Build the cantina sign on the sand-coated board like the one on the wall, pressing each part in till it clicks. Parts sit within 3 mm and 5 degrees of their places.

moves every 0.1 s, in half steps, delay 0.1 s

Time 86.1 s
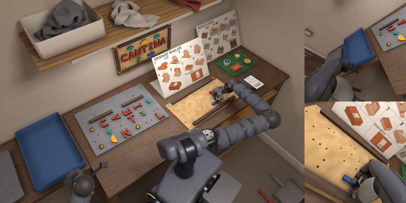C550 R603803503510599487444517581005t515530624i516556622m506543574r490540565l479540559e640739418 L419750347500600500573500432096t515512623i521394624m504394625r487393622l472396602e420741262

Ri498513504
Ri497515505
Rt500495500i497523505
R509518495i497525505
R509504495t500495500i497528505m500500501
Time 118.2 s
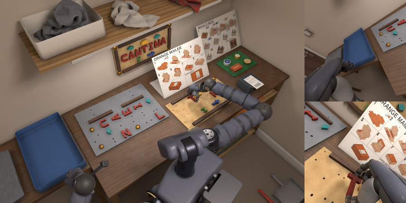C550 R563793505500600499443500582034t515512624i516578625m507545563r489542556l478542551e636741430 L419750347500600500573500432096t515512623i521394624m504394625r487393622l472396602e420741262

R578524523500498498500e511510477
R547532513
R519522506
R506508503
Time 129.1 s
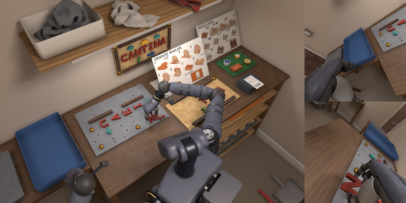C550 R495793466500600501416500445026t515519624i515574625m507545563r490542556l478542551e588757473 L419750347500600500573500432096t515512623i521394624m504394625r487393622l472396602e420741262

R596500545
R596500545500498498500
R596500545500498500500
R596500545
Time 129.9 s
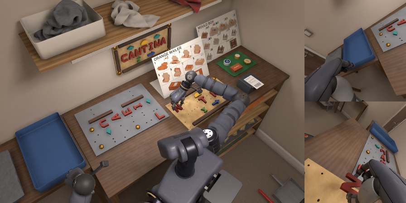C550 R536793486500600501418501443026t515519624i515574625m507545563r490542556l478542551e616748457 L419750347500600500573500432096t515512623i521394624m504394625r487393622l472396602e420741262

R596500545
R596502545e523496478
R596506545500498500500
R590512542
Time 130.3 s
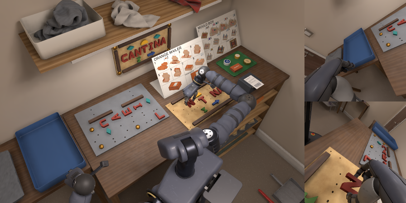C550 R557793495501600501418501443026t515519624i515574625m507545563r490542556l478542551e622746451 L419750347500600500573500432096t515512623i521394624m504394625r487393622l472396602e420741262

R567526532
R540532519
R517522508
R504506502502500498500
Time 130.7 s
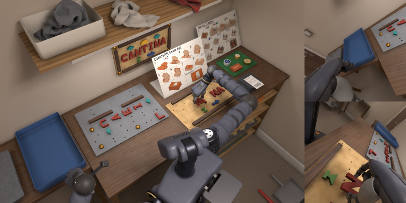C550 R570799501500600501419501442026t515519624i515574625m507545563r490542556l478542551e624745449 L419750348500600500573500432096t515512623i521394624m504394625r487393622l472396602e420741262

hold
hold
hold
R500510502
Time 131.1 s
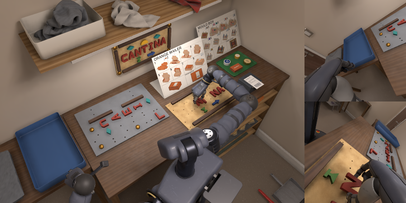C550 R570799501501600502419502442026t515519624i515574625m507545563r490542556l478542551e624745449 L419750347500600500573500432096t515512623i521394624m504394625r487393622l472396602e420741262

R502520502
R502520502
R500516502
R496512502
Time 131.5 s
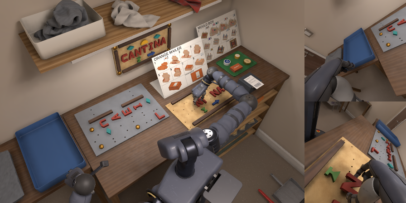C550 R570802502501600502419502442026t515519624i515574625m507545563r490542556l478542551e623745450 L419750348500600500573500432096t515512623i521394624m504394625r487393622l472396602e420741262

R494510499
R498512500
R500512500
R500508500
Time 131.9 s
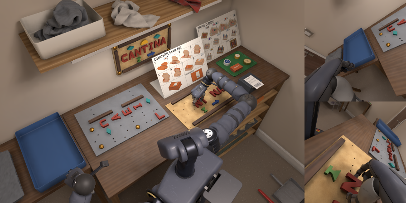C550 R570805502501600502419502442026t515519624i515574625m507545563r490542556l478542551e623746450 L419750347500600500573500432096t515512623i521394624m504394625r487393622l472396602e420741262

hold
hold
R500500500t501508499i501492499
R500498500t501500500i500499500
Rt500498500i500502500
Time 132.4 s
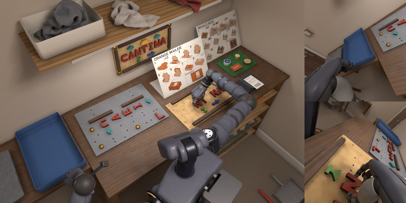C550 R570805502501600502419502442026t515519624i515574625m507545563r490542556l478542551e623746450 L419750347500600500573500432096t515512623i521394624m504394625r487393622l472396602e420741262

R500496500t500497500i500503500
R500486500502500496500t499497500i500503500
R500478500505500492500
R504476502507500491500i500502500m500499504r500500503l501498502
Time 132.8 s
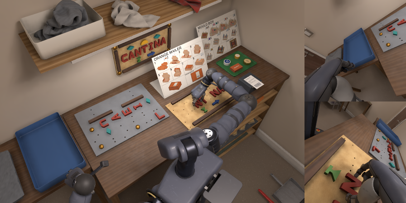C550 R570804502502600502419503442031t516515624i515578625m507545563r490542556l478542551e623745450 L419750348500600500573500432096t515512623i521394624m504394625r487393622l472396602e420741262

R511478507507500491500t500499500m500499506r500499504l500499503
R526488517505500490500m500500506r500498507l501498506
R534498524505500492500m500500506l500499504
R526508519m500500505r500500504
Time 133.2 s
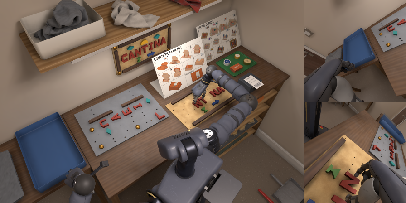C550 R573800504509599507419511442032t515514624i515579625m507544568r490541560l478541554e623745450 L419750347500600500573500432096t515512623i521394624m504394625r487393622l472396602e420741262

R513512509502500498500m500499504r500500502l500500502
R504518502r500500502
R500522500r500500502
R502532500i500501501r500500502l501500501
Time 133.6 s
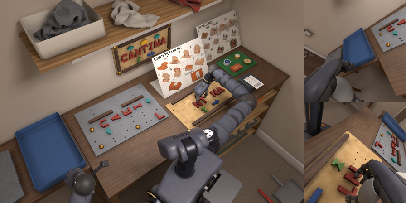C550 R576801506510599509419513443032t515514624i515579625m507543573r490541564l478540558e623745450 L419750347500600500573500432096t515512623i521394624m504394625r487393622l472396602e420741262

R504540502i500503501
R506540505i500505502
Ri500508502l500499501
Ri501510502
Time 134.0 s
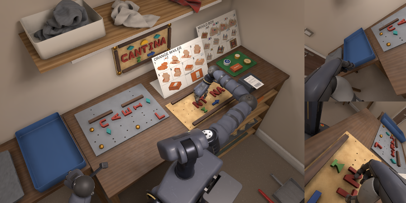C550 R575802506508599508419511443029t515514624i515574624m507543574r490541566l479540559e623745450 L419750346500600500573500432096t515512623i521394624m504394625r487393622l472396602e420741262

Ri501512502
R507536507t500498500i501515502
R507524507t500494500i501520502
R508510505i501522501m500500501
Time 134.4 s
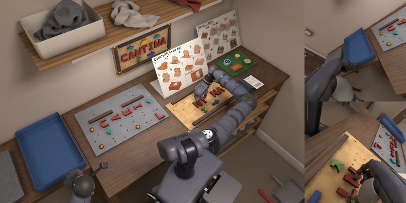C550 R575802506507599508419511443030t515513624i515574624m507543574r490540566l478539559e623745450 L419750346500600500573500432096t515512623i521394624m504394625r487393622l472396602e420741262

R504496502i501523500
R498482500i501522499
R484466498i500508499
R468458496i499494500
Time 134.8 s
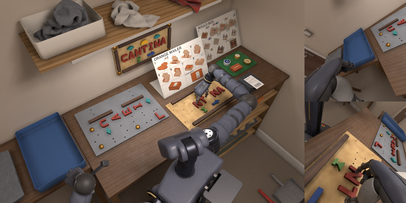C550 R577800507510599508419513443046t515508624i516596625m507543574r490540566l478539559e623745450 L420750348500600500573500432096t515512623i521394624m504394625r487393622l472396602e420741262

R440468495500502500500i499488500
R412482494498502502500i499490500
R398492495496502504500
R396498493
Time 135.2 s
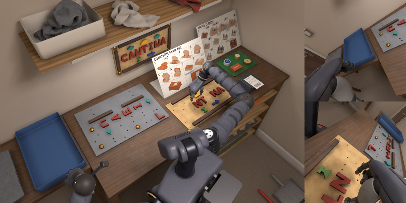C550 R564793506510599508419513443043t515508624i515588625m507543574r490540566l478539559e619747454 L419749347500600500573500432096t515512623i521394624m504394625r487393622l472396602e420741262

R396500493498502504500
R396500493
R396500493498500504500
R394500492498500504500e442512538
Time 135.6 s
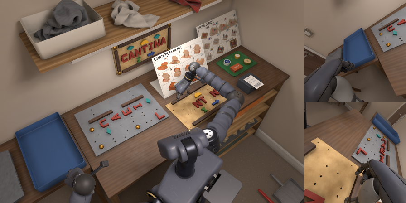C550 R542793504508600506418510444042t515508624i515586625m507543574r490540566l478539559e609751463 L419750347500600500573500432096t515512623i521394624m504394625r487393622l472396602e420741262

R396500495498502504500
R396500495500502504500
R396502493498502504500
R396500493498502504500
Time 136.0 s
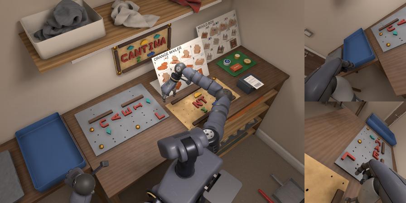C550 R519793503506600504417507444042t515508624i515586625m507543574r490540566l478539559e595754470 L419750347500600500573500432096t515512623i521394624m504394625r487393622l472396602e420741262

R396500493498502504500
R396500493500502504500
R396500493500502504500
R398500495500502504500
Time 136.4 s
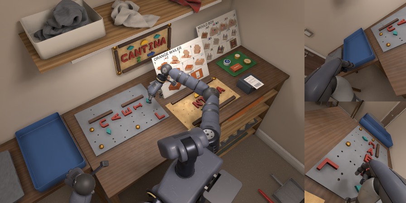C550 R496793501504600502416504445042t515508624i515586625m507543574r490540566l478539559e578757476 L419750348500600500573500432096t515512623i521394624m504394625r487393622l472396602e420741262

R398506495498500504500e415498505
R404514493498500504500e417498501
R428524494500502504500e440512497
R458532497e466516496
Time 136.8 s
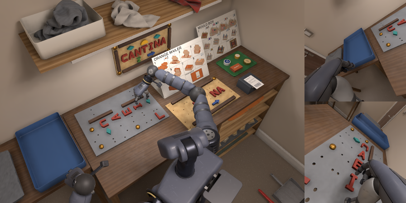C550 R474795500501600500416501446042t515508624i515586625m507543574r490540566l478539559e559758477 L419750348500600500573500432096t515512623i521394624m504394625r487393622l472396602e420741262

R482522500
hold
hold
hold
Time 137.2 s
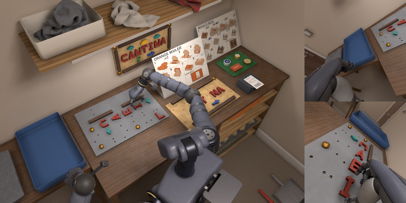C550 R468799500500600500415500447042t515508624i515586625m507543574r490541566l478539559e554760477 L419750348500600500573500432096t515512623i521394624m504394625r487393622l472396602e420741262

R502510498
R502520498
R502526498500500502500
R502526500
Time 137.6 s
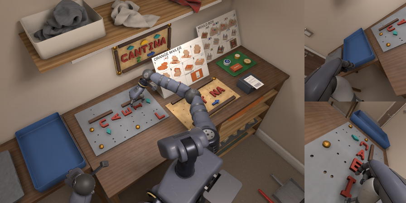C550 R469801500500600500415500447042t515508624i515586625m507543574r490541566l478539559e555761477 L419750347500600500573500432096t515512623i521394624m504394625r487393622l472396602e420741262

R502520500
R500512500
hold
R500502500
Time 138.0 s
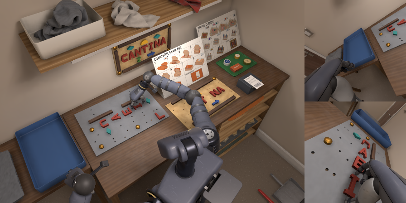C550 R469805500499600500415499447042t515508624i515586625m507543574r490541566l478539559e555763476 L419750347500600500573500432096t515512623i521394624m504394625r487393622l472396602e420741262

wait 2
Rt500504500i500495500
Ri500494500
Rt500504500i500494500
Rt500504500i500495500
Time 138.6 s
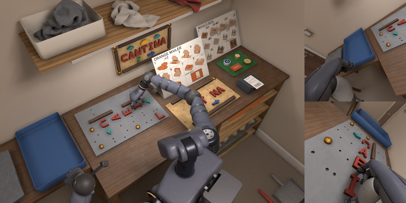C550 R469806500499600500415499447037t515510624i515582625m507543574r490541566l478539559e555763476 L419750347500600500573500432096t515512623i521394624m504394625r487393622l472396602e420741262

Ri500495500
Ri501496500m500500499r500500499
Rt500509499i501491499m500500497r500500497l501501498
Rt501515498i502485498
Rt501515498m500500497r500500497l501501497
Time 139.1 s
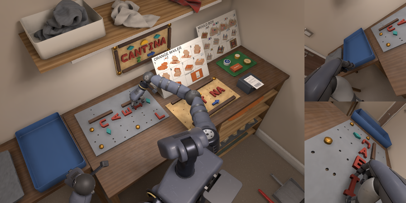C550 R469806500499600500415499447034t515512624i515579625m507543573r490541565l479539558e555763476 L419750347500600500573500432096t515512623i521394624m504394625r487393622l472396602e420741262

R500492500t501517498i501483497m500500497r500500497
R500480500m500500497l500500498
R504466500m500500497r500500497l500500498
R512454501500504500500m500500497l500500498
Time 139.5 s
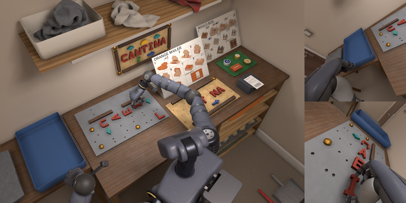C550 R469803500499600500416499447033t515513624i514578625m507543569r490541562l479540556e555762476 L419750348500600500573500432096t515512623i521394624m504394625r487393622l472396602e420741262

R542450505500516500500
R571456510500526500500m500500497r500501497l500501498
R593474514500532500500e607486496
R601492515500534500500e614488486
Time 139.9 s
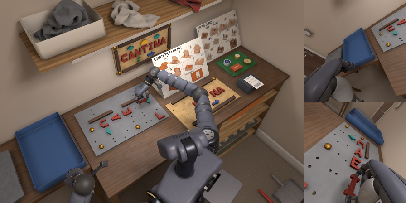C550 R479793501499600500409500459033t515513624i514578625m507543566r490541559l478540553e565759477 L419750347500600500573500432096t515512623i521394624m504394625r487393622l472396602e420741262

R601500515498536500500m500501498r500501498l500501498e613484478
R601500515498536500500e606484471
R601500513500536500500
R601500513500536500500
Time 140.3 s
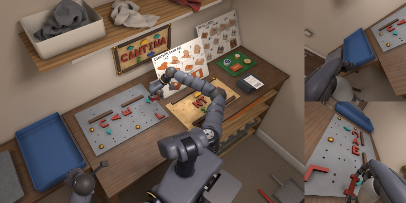C550 R502793504499600500401500484033t515513624i514578625m507544563r490542556l478542551e590756473 L419750348500600500573500432096t515512623i521394624m504394625r487393622l472396602e420741262

R601500515498534500500
R603500515498534498500
R601500515500536498500
R601500515500536500500
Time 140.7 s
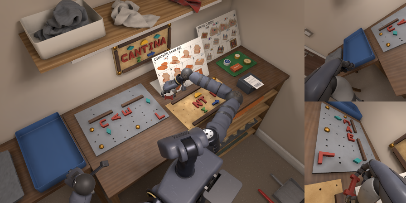C550 R524793507500600500401500511033t515513624i514578625m507544563r490542556l478542551e609751462 L419750348500600500573500432096t515512623i521394624m504394625r487393622l472396602e420741262

R603500515500536500500
R603500515500536498500
R601500515500536498500e549478443
R601500515500536500500
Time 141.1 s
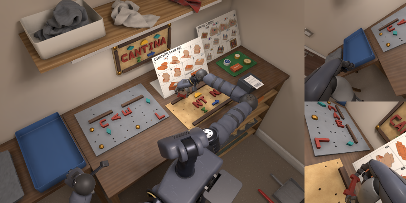C550 R546793511500600500407500537033t515513624i514578625m507544563r490542556l478542551e623744449 L419750347500600500573500432096t515512623i521394624m504394625r487393622l472396602e420741262

R601498515500536500500
R601500515500536500500
R601500515500534498500
R601500515500534498500
